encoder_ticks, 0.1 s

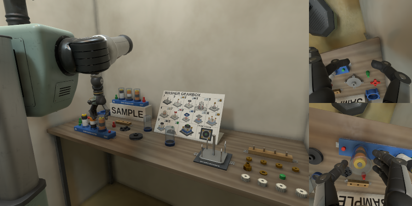R joints 103 3 -120 83 -61 16 88, 547 9 952, 0 1 -100, 13 99 1, 64, tips 0 -41 145, 23 37 147, 0 41 147, -23 39 147. L joints 105 50 -118 81 -75 12 -12, 579 404 987, -1 0 -100, 67 74 0, 48, tips 0 34 129, 23 -101 131, 0 -32 131, -23 -100 131. Torso joints 803. Base. Camera -493 -546 1291, 96 18 -22, 17 -98 -3
3216,2082,682,2991,1349,2227,3052,64,0,-41,145,23,37,147,0,41,147,-23,39,147,3237,2615,705,2966,1194,2181,1908,48,0,34,129,23,-101,131,0,-32,131,-23,-100,131,803,0,0,2048

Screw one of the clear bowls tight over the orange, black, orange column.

3252,2062,622,3000,1411,2268,2794,62,0,-41,145,23,39,147,0,39,147,-23,39,147,3237,2615,705,2966,1195,2181,1908,48,0,34,129,23,-103,129,0,-32,131,-23,-103,129,803,0,0,2048
